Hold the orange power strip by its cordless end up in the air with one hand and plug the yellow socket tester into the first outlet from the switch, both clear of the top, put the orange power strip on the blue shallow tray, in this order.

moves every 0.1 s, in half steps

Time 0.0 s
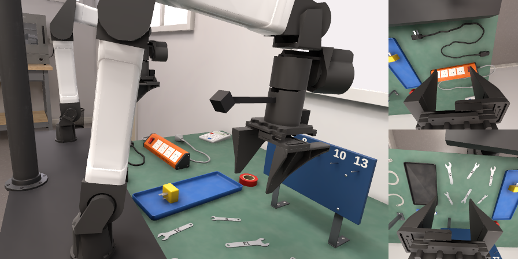C516 R529553352500600499453501588075 L444552498500600500453501588075

hold
R496502506
R489506515501500497500
R474512537503498497500
R458520565504496494500
R445524586505496491500
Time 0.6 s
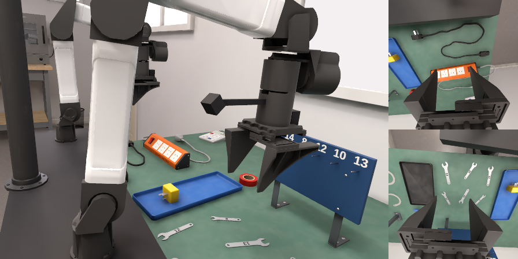C516 R525555358501600500452500588075 L444552498500600500453501588075

R436524598506496489500
R432526604506496489500
R427528610507494491500
R427532612507494491500
R427534612506494489500
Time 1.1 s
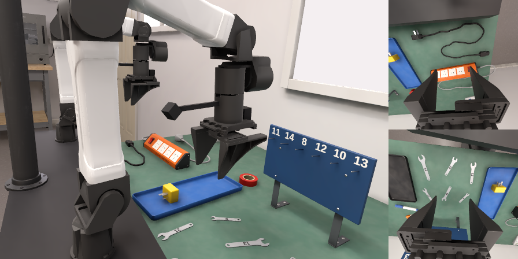C516 R510561381509599506449500586075 L444552498500600500453501588075

R430534609506494489500
R431534611506494489500
R432534613504494490500
R430538613504494490500
R432544613505494491500
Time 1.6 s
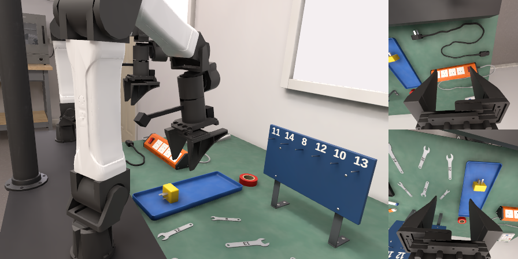C516 R496568405516598511446500584075 L444552498500600500453501588075

R436552613507496491500
R452566598505496491500
R473582572
R492582544
R504568524
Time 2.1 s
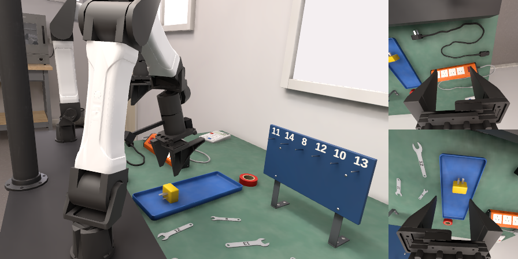C516 R487583423521597515444500583075 L444552498500600500453501588075

R504546509
hold
hold
hold
R499516503500498500500
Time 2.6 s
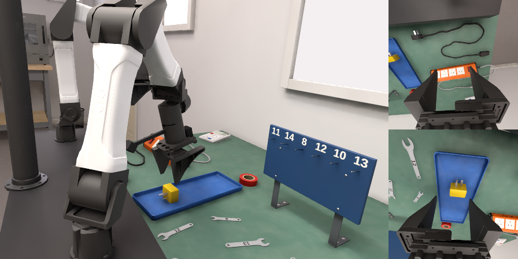C516 R487588425521597515443499582075 L444552498500600500453501588075

R497528508502498499500
R498548516504498500500
R496560521507498501500
R498566522
R501564517
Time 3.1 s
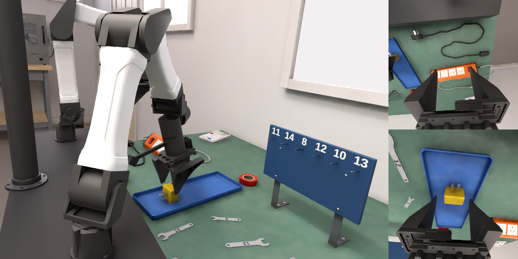C516 R487598429520596519443496582075 L444552498500600500453501588075

R503554512
R500540506
R499526503
hold
hold
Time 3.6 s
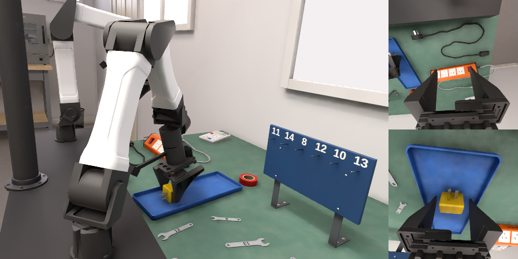C516 R488604431521596519443496582075 L444552498500600500453501588075

hold
R498504496499498503460 L504500498497502499483
R498504496499498503460 L509500496494502496500
R497506497500498500460 L518498492486504493500
R497504499500500500490 L528498489480506489500
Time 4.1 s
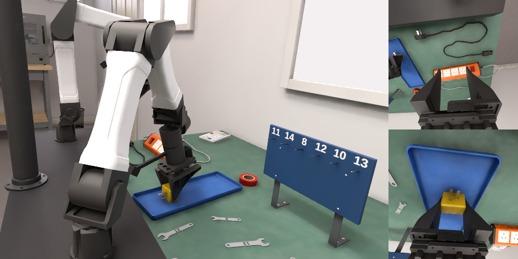C516 R487604431520596520442496581047 L446552497503600495455506589058

R501492497500498500490 L536496487473508483500
R501474502500496500490 L540496486470510480500
R501438508503490497500 L544496486467512479500
R505406522508486494500 L544496486467512479500
R505396537516476491500 L546496485467512479500
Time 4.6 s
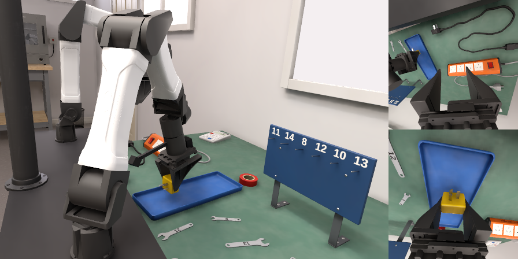C516 R488597431520596521438496579047 L453552494514596474463529588058

R500408548519466488500 L545494484467512479500
R496426549520460485500 L548492485466512480500
R496438547519458483500 L548492485466512480500
R496444547522458485500 L546494485466510480500
R497446551522458485500 L543494484467510479500
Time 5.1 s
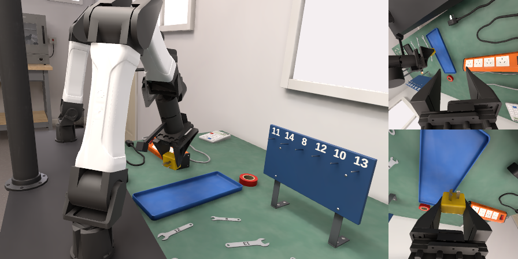C516 R487581441521589540417494556047 L464550491525582448478557579058

R499446555524456484500 L543494482467512479500
R498446559524456484500 L543492482466512480500
R498448557524456484500 L541492483466512480500
R497448555522458485500 L540492481466510480500
R498448553524458484500 L545496473466510480500
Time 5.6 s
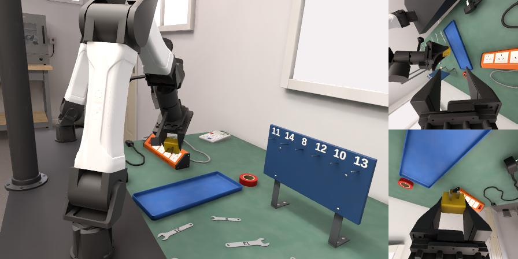C516 R487572451514580558404498527047 L472549486531562428495577564058

R498446553524458484500 L547500463468510481500
R495448552522458485500 L545514451475508487500
R495450550522460485500 L539526438485506491500
R497458540519470488500 L527528445
R499468529514478492500 L516524459
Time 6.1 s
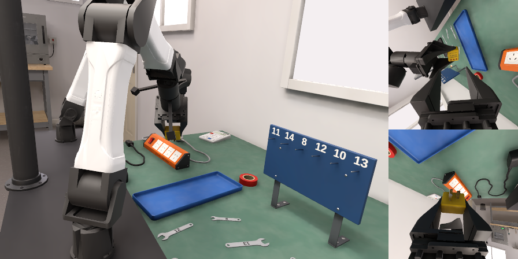C516 R486565459505572570400505501047 L480552477532549419504585553058

R501478519 L506512478
hold
hold
R503490507
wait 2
L504502488495500498500
L508510477491500495500
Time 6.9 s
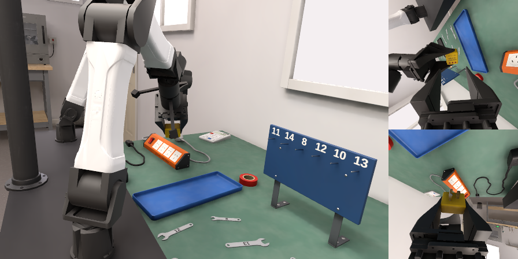C516 R486563461502570571400507497047 L482554475532549419504585552058

L512520460488502492500
L517528447485502489500
L519530440485502491500
L519526442
L517520447494500496500
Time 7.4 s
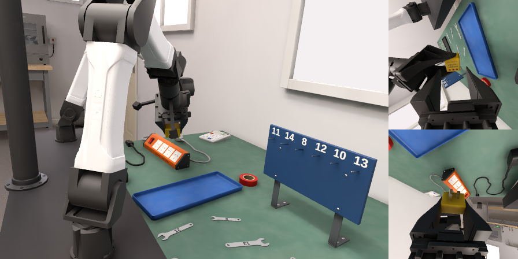C516 R486563461502570571400507497047 L485561465534540415509589545058

L517514452
L513512458
L510510466
L505506476
hold
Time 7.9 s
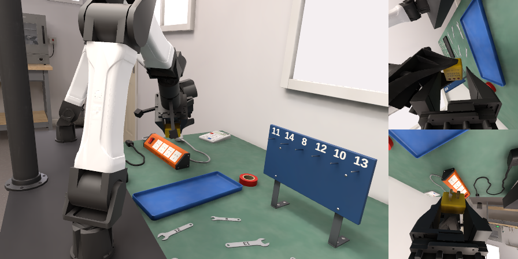C516 R486563461502570571400507497047 L488564457534538414510590543058

hold
hold
L499498498502500499460
L499498498502500499460
L499498498500500500460
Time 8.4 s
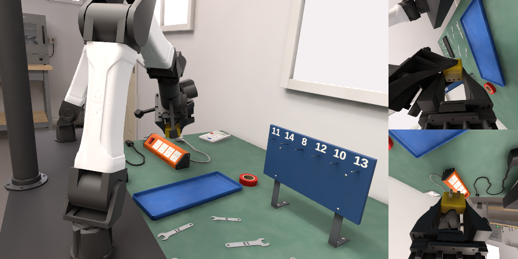C516 R486563461502570571400507497047 L489564456535538414510589544039

L499496498500500500490
L498496496500502500490
L498496496500502500490
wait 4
R503492507504500498528
hold
hold
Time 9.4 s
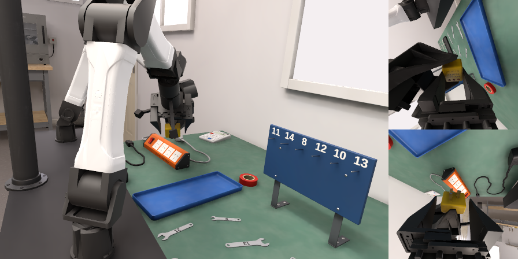C516 R486563461502570572400507497075 L488564456534538414510589544039

R504492505
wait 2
L497494503499500498500
L495492515501500497500
R503490501 L494482533505500491500
R502484495 L500466563509496481500
R502474484502498499500 L509454580513492469500
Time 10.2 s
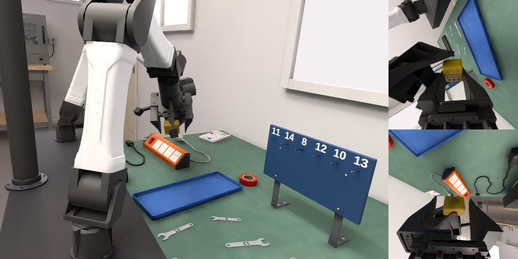C516 R486562461502569572400507497075 L488562463538539416515587547039

R502460469502496499500 L514450585516490461500
R507470475500490500500 L515448578518490456500
R514498503499480503500 L517448573520490455500
R519526531497470503500 L523444571520488455500
R522542554499464503500 L524444568521488457500
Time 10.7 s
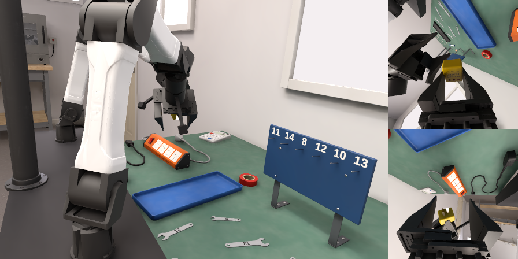C516 R489560461492569572401506484075 L491552480556537426534571561039

R522552564499462503500 L522444564523488456500
R522558563497462503500 L518446560524490458500
R521560567495464504500 L515442557526488457500
R523562571495464504500 L512438556526488457500
R522566573495464504500 L507434553526488457500
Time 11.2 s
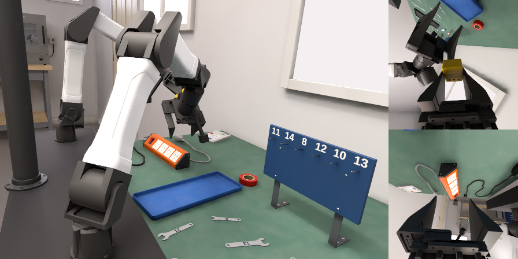C516 R493572476472569566410504458075 L495541492572530438546546576039

R520570574495464504500 L506434552526488459500
R511572569495470504500 L501432549528488458500
R496566558497480503500 L497430545529488460500
R491556541 L493426542529488460500
R487542527 L493420540531488459500
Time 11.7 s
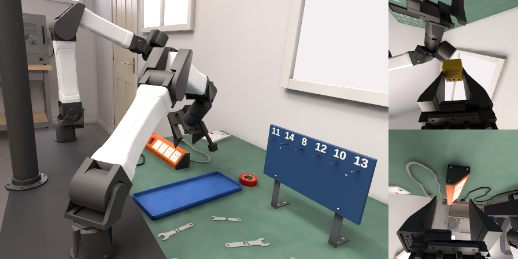C516 R494583489461569561418503444075 L495529502583520449548520586039

R486530512 L492418538531488459500
L489418537532488461500
L484418535530488462500
L481418532532486461500
L477420527532486461500
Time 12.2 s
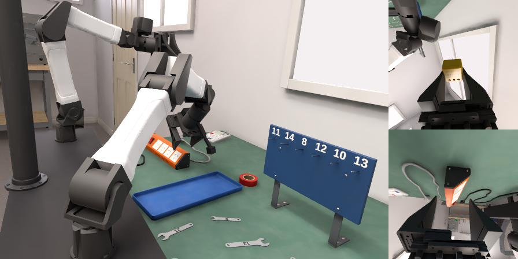C516 R493586491460569560418502443075 L492511510592505461539484591039

L473422520530488464500
L476432514526490470500
L480448508521494476500
L484466504513496484500
R496506502
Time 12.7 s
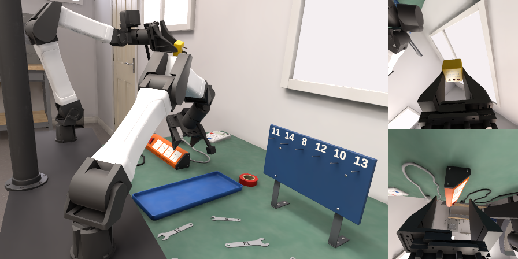C516 R493586491460569560418502443075 L488501512594494466530465589039

hold
hold
hold
R491516504
R485528511496498502500
R476548521
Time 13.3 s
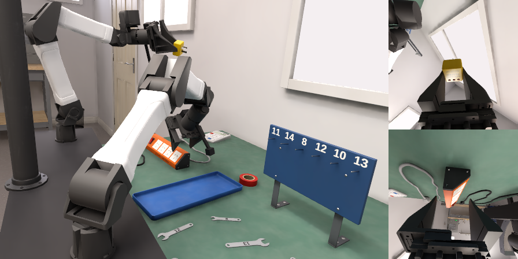C516 R492588491460570559418502443075 L488500512594494466530465589039

R472560531496500502500
R470564536
R469558541497500499500
R473548539
R474540532
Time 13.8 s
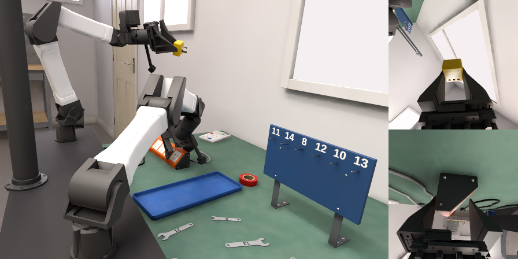C516 R485600500460570558418501442075 L488500512594494466530465589039

R479534524498500501500
R483528516
hold
R494514500
hold
hold
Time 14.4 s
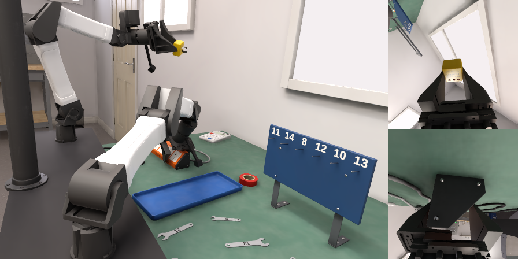C516 R483603503459570559418501442075 L488500512594494466530465589039

R497510497498500501460
R497510497498500501460
R493510499498500501460
R495510498497500499490
R499508498497500499490
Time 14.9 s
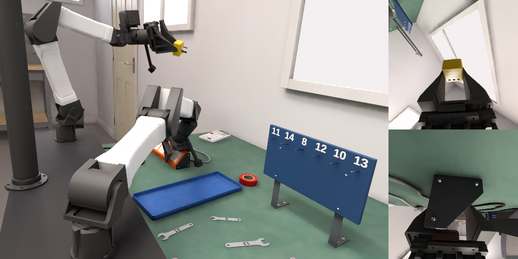C516 R483603503459570558419501442058 L488500512594494466530465589039

R499508498497500499490
R496494506502500499500
R495472519511498500500
R496442532520498501500
R491406541528496499500
R487370542532496500500
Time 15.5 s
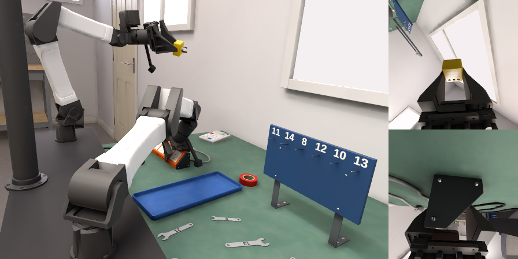C516 R483602503459569559418501442058 L488500512594494466530465589039

R490332539535500496500
R493298535537504495500
R496268532543508493500
R497260525546512492500
R501274513548520491500
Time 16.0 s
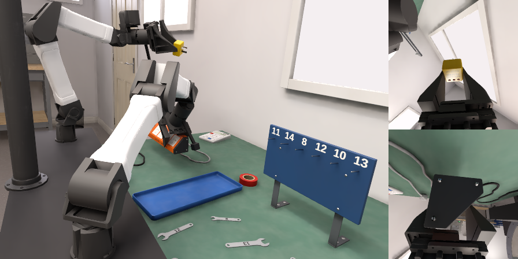C516 R482586499464570561415503447058 L488500512594494466530465589039

R507304497547528489500
R514340486545534488500
R519372477545538488500
R521396472545540488500
R523406471545540488500
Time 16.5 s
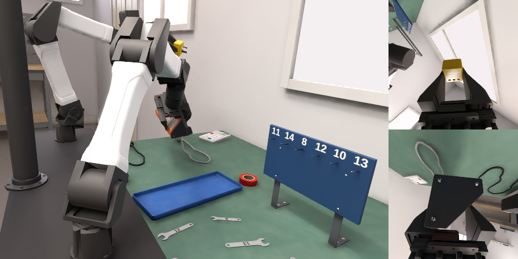C516 R485567488490564576405516474058 L488500512594494466530465589039

R525408472544542486500
R527404476546542485500
R528396478550544486500
R529394477552544485500
R529396477552544485500
